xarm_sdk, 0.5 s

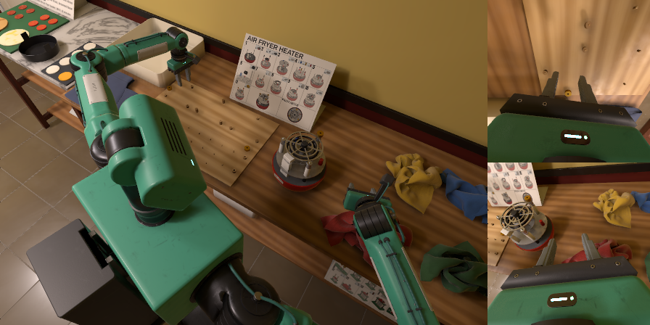R 567 -215 1101, 69 42 -59, 52 -85 0, 52. L 541 676 966, -1 -1 -100, -100 -9 1, 41. Base. Camera -10 -323 1887, 40 43 -81, 74 -67 1
right.set_servo_cartesian([567.3, -214.5, 1101.1, 179.9, -53.9, 31.5])
right.set_gripper_position(401)
left.set_servo_cartesian([540.6, 676.3, 966.0, 179.3, -0.5, -84.9])
left.set_gripper_position(315)
base.move(0.0, 0.0, 0.0)

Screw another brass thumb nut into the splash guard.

right.set_servo_cartesian([567.1, -214.4, 1101.3, 179.9, -53.9, 31.5])
left.set_servo_cartesian([516.7, 775.7, 922.8, 179.5, -0.1, -72.9])
base.move(0.0, 0.2, 0.0)
